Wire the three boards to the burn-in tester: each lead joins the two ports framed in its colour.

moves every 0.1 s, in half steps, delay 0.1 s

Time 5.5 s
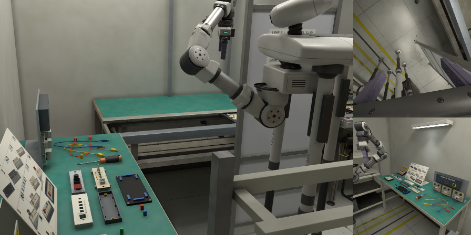C516 R556538659498597523507477597110e519539587

R531466494526518500500e483526517
R532464489528520500500e484528520
R530462485531520499500e482532522
R528460479532520498500e481536523
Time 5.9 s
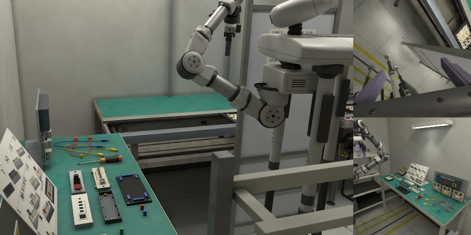C516 R562531656502590543520458588110e515544591

R526458474535520498500e483536525
R521456471538520497500e483540527
R516456464541518494500e485542529
R510456459542518493500e483546530
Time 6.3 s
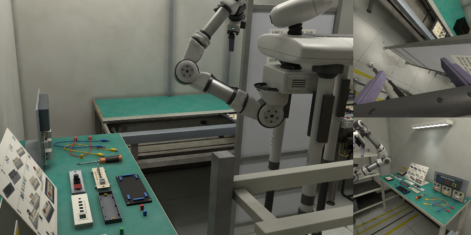C516 R567521650512575565530435569110e511553596

R504456454544516490500e485548531
R497456449546514488500e487552536
R487460443547512486500e490554538
R476464440549512483500e493556538
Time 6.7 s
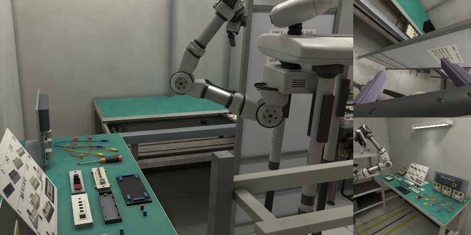C516 R566513639525548584530413540110e509563603

R467468435549510480500e493562541
R457476432550506476500e496566540
R448484430551504475500e502564542
R438494430551502472500e504570539
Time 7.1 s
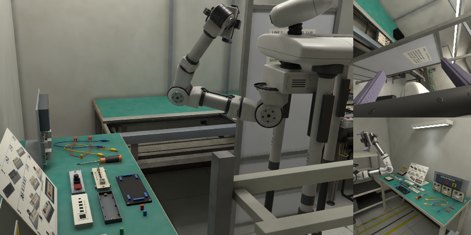C516 R558507625534508594517401503110e508577612

R428504429549500468500e509570540
R418516429547496464500e513572544
R413530430547494461500e519572543
R407544433544490458500e522580543
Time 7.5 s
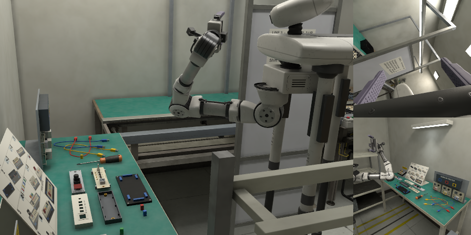C516 R541511609529466590492406467110e510593621

R405558436542488454500e527580540
R402574439539486452500e533582539
R404588443537484450500e539584534
R409602444534480448500e543582532
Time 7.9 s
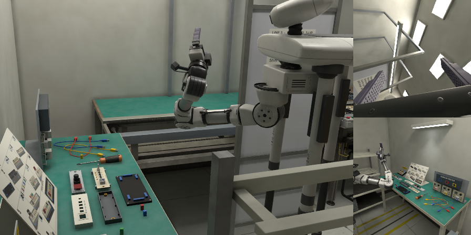C516 R521526596503435576467428439110e517610629

R417614443531478445500e547578530
R428616437533474447500e548572526
R441604411542468454500e545560524
R461572363558456470500e531534519
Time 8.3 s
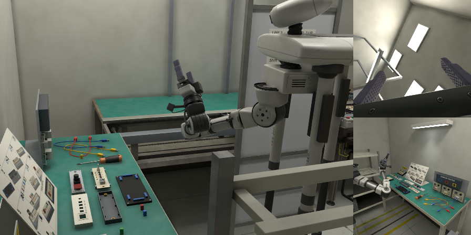C516 R506549581464423553460462417110e527625635

R490530325572444491500e512498514
R519500307576440507500e492468514
R543496309573442518500e477448510
R561506316572444522500e473438504
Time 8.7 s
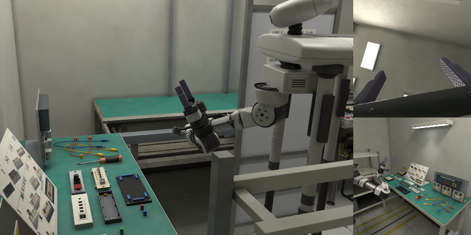C516 R509553544456411491497511401110e526622637

R572526324572446522500e473434504
R581550336573448521500e473430504
R585574353575450519500e476428501
R586594371576452517500e478428498
